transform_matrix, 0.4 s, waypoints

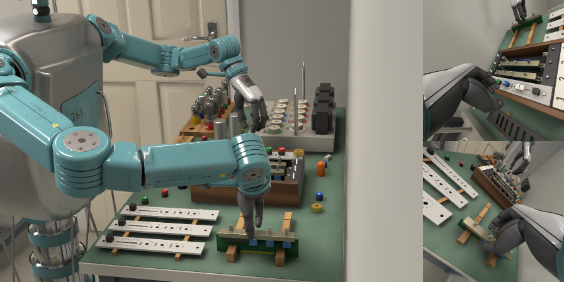R 558 -166 69, 0 0 -100, 0 100 0, 32, tips 15 24 125, 24 70 125, 6 70 126. L 487 258 134, 0 0 -100, -82 58 0, 25, tips 15 -26 125, 24 -67 126, 6 -67 126. Base. Camera 733 -1155 643, -23 91 -36, 97 22 -6
right matrix: -1.000 -0.002 -0.003 0.558 -0.002 1.000 0.001 -0.166 0.003 0.001 -1.000 0.069; gripper: 0.032; thumb: 0.015 0.024 0.125; index: 0.024 0.070 0.125; middle: 0.006 0.070 0.126
left matrix: -0.577 -0.817 0.002 0.487 -0.817 0.577 0.004 0.258 -0.004 0.000 -1.000 0.134; gripper: 0.025; thumb: 0.015 -0.026 0.125; index: 0.024 -0.067 0.126; middle: 0.006 -0.067 0.126
base: 0.000 0.000 0.000

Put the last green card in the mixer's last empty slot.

right matrix: -1.000 -0.001 -0.002 0.558 -0.001 1.000 0.000 -0.166 0.002 0.000 -1.000 0.058; thumb: 0.015 0.023 0.125; middle: 0.006 0.071 0.126
left gripper: 0.026; middle: 0.006 -0.067 0.125
